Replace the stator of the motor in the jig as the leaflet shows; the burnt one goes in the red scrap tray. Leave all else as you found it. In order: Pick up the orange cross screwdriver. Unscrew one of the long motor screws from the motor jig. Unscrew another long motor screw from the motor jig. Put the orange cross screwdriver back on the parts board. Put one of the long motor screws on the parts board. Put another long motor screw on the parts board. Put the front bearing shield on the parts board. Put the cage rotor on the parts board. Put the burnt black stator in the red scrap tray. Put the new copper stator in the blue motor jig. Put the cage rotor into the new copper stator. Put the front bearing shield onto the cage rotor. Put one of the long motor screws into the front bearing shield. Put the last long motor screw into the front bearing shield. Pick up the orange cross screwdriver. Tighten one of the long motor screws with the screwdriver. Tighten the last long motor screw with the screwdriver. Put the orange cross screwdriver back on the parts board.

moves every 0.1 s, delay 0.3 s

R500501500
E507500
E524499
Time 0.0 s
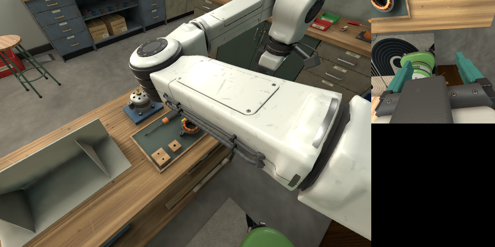C553 R560592353500600500564500577094e488549315 E450554

E550497
E579495
E607493
E630492
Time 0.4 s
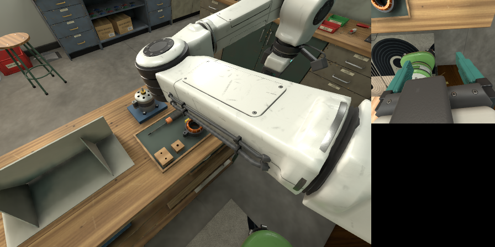C553 R567592349500600500568500573094e493549316 E454554

E649491
E662490
E668489
E667489
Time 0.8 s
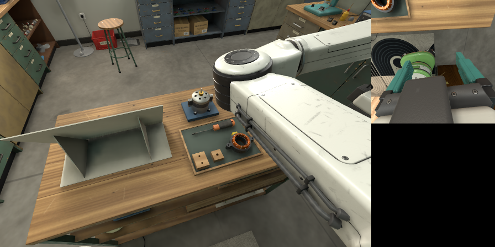C552 R613592306500600500594500534094e532549310 E480552

E660490
E646491
E625493
E600494
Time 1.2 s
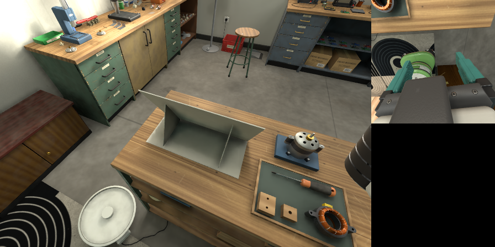C549 R632593200500600500590500456094e579550262 E527549

E570496
E540497
hold
hold
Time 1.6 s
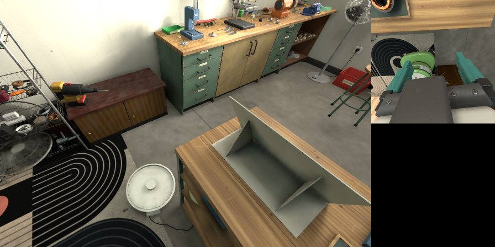C547 R603594142500600500559500419094e584551221 E554547

hold
hold
hold
hold
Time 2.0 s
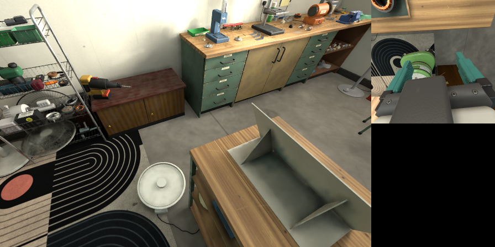C547 R597594136500600500554500416094e583551216 E558547

E499500
E489501
E472503
E449505
E426507
E402509
E381512
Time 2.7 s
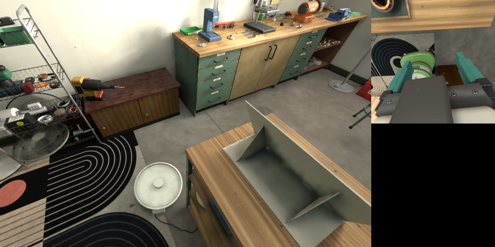C547 R606594146500600500562500421094e584551224 E552548

E362513
E346515
E334516
E325517
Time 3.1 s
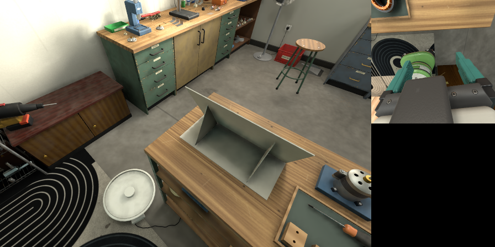C550 R633593205500600500591500458094e578550264 E525550

E320517
E318517
E321517
E327516
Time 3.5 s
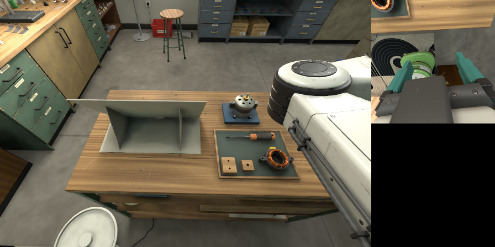C553 R622592291500600500598500521094e542549305 E488554

E337515
E351514
E368513
E388511
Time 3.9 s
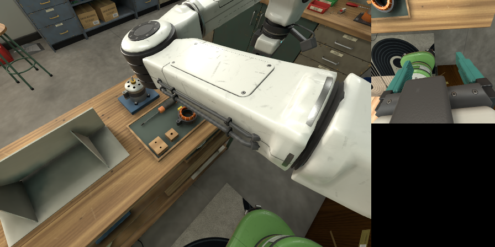C557 R545590360500600500555500584094e478547314 E443558

E410509
E434506
E459504
hold
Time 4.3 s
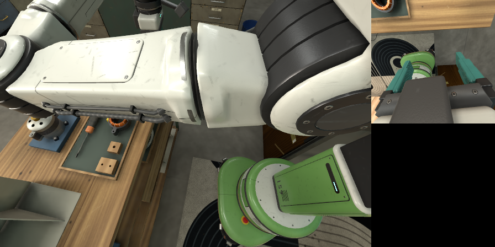C561 R469589365500600500501500600094e437547291 E411561

hold
hold
hold
hold
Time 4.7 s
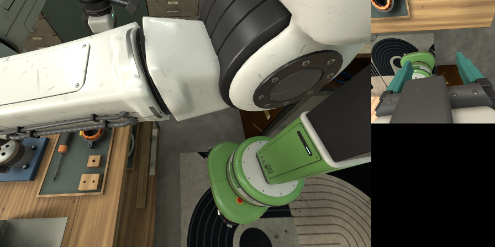C562 R445589358500600500483500598094e428546279 E400562

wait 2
R500498500e500495500
R500490500e500487500
R500482500e499479500
R501477500e499475501
R501475500e499474501
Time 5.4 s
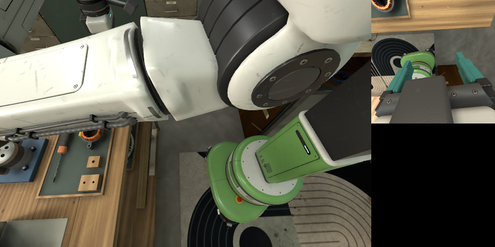C562 R445589358500600500482500598094e428547278 E400562

R500476500e499474501
R500483500e500479500
R500492500e500486500
hold
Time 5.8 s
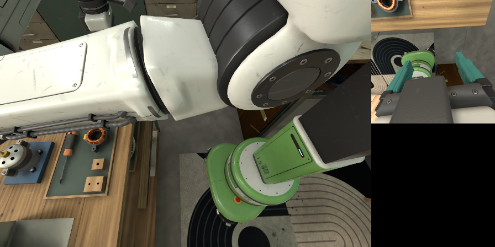C562 R445587358500600500482500598094e428545278 E400562

hold
hold
hold
hold
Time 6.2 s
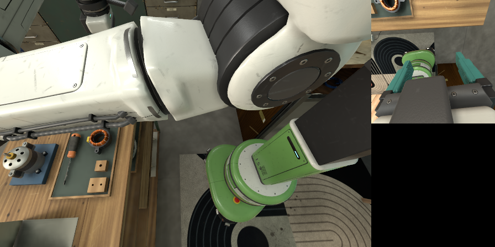C562 R445589358500600500482500598094e428546278 E400562

B500501498
B500504492
B499508481
B499513470
B499518459
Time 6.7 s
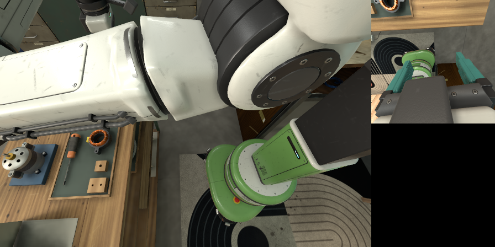C562 R445589358500600500482500598094e428546278 E400562

B499523450
B499526441
B499529434
B499532428
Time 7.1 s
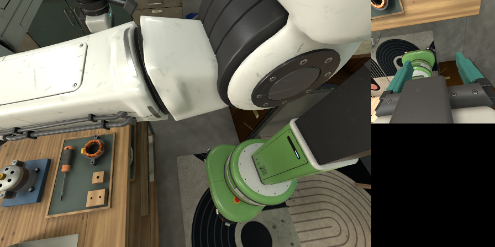C562 R445589358500600500482500598094e428546278 E400562

B499534424
B499535422
B499534422
B499534423
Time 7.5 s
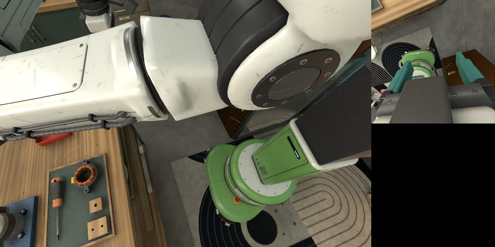C562 R445589358500600500482500598094e428546275 E400562

B499533426
B499530432
B499527439
B498524446
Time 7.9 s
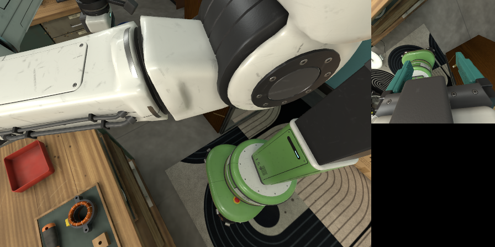C562 R445589358500600500482500598094e428546278 E400562

B498520455
B499515466
B500510477
B500505489
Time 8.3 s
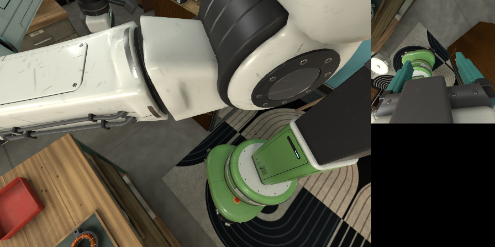C562 R445589358500600500482500598094e428546277 E400562

hold
B503499499
B506498497
B508497496
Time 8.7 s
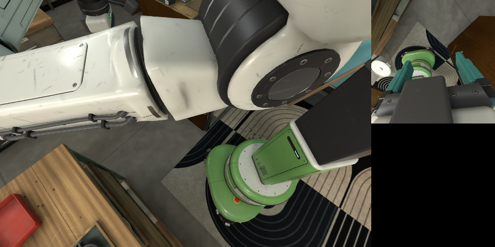C562 R445589358500600500482500598094e428546278 E400562

B510496496
B513496494
B515495492
B517494491
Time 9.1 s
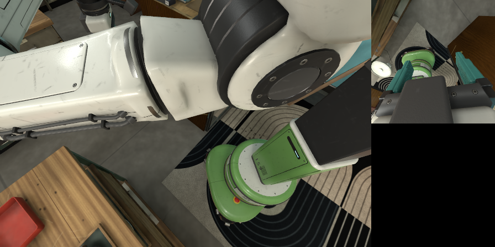C562 R445589358500600500482500598094e428546278 E400562

B520493490
B523492488
B525492487
B526491486
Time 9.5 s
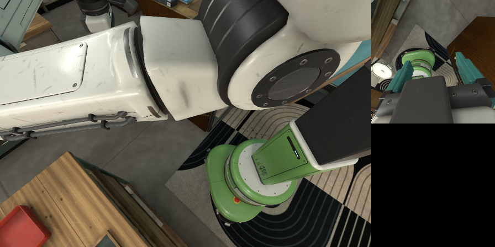C562 R445589358500600500482500598094e429546277 E400562

B528490485
B530490484
B532490484
B534489483
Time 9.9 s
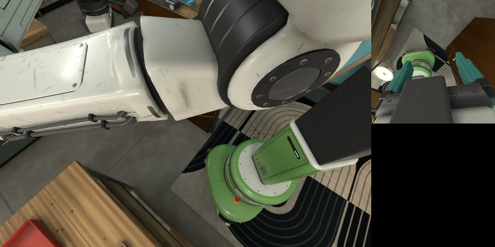C562 R445589358500600500482500598094e429546277 E400562

B535488481
B536487481
B538487481
B539487480
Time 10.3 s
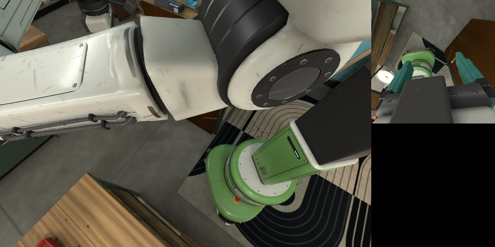C562 R445589358500600500482500598094e428546278 E400562

B539487479
B540486479
B541486478
B541486478
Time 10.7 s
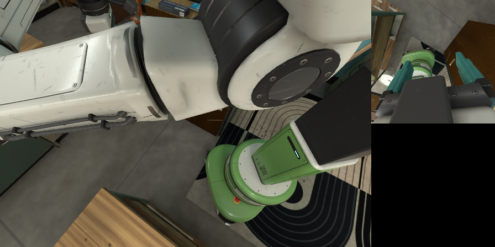C562 R445589358500600500482500598094e428546278 E400562

B541486478
B542486478
B542485478
B541485478
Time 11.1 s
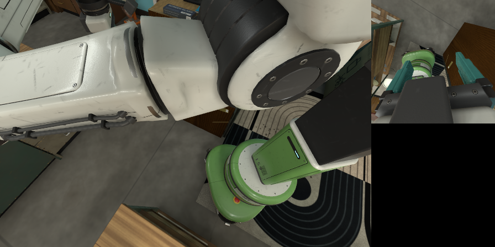C562 R445589358500600500482500598094e428546278 E400562

B539489478
B540490475
B541487480
B539486480
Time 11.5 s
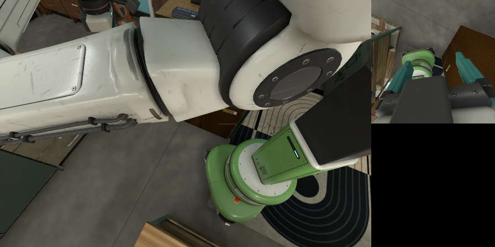C562 R448588354500600500482500598094e433545270 E400562

B538486481
B537486482
B535487482
B534488483
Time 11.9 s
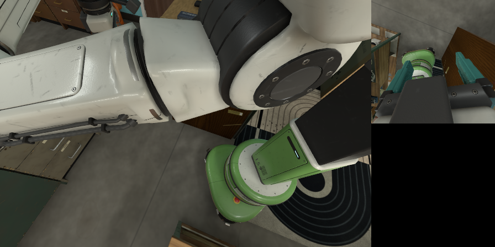C562 R448588354500600500482500598094e431544271 E400562

B533488483
B531489484
B529492486
B526490486
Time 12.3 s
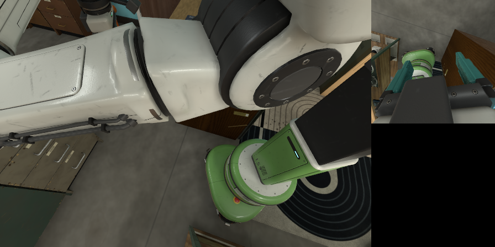C562 R448588354500600500482500598094e434544271 E400562

B524487491
B523491488
B521493488
B518495490
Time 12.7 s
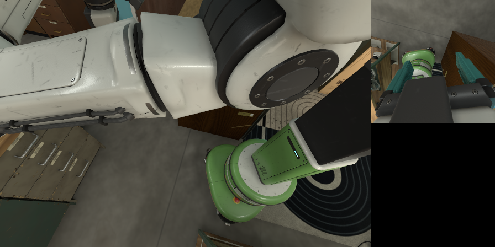C562 R450587359500600500482500598094e433542282 E400562

B516496491
B514497492
B511497493
B509497495
